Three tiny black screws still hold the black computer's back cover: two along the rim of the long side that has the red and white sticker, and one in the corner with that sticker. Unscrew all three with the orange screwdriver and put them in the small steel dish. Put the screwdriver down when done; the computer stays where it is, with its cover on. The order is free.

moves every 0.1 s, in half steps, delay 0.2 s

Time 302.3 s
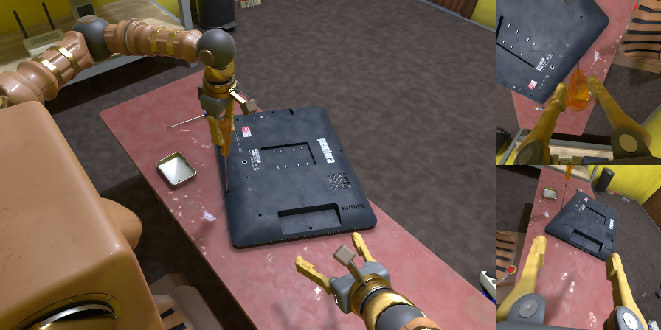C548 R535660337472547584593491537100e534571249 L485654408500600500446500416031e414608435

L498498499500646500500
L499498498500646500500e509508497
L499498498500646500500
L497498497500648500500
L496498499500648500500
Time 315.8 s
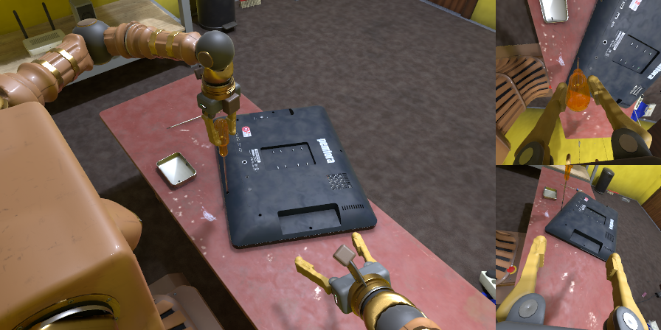C548 R535660337472547584593491537100e534571249 L485655408500600500567500574031e414610435

L496498499
L496492499
L496482499
L497474497
L499468498
L499468498500508500500
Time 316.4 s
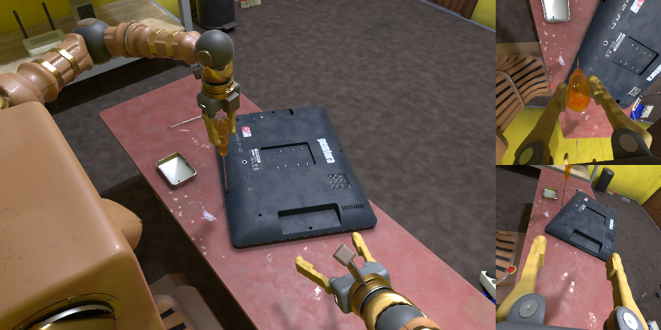C548 R535660337472547584593491537100e534571249 L484654408500600500566500575031e414609435

L499476498500546500500e516478496
L499486496502592501500e514484496
L499492496502626501500e514490496
L500496500500640500500e514500496
L498498499500644500500
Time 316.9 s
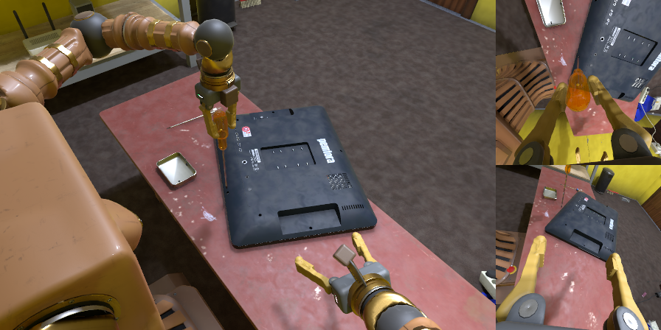C548 R535660337472547584593491537100e534571249 L484649408500600500580500560031e414605436

L498498499500646500500
L498498499500646500500e512508495
L498498499500646500500
L498498499500646500500
L499498498500648500500e509512497
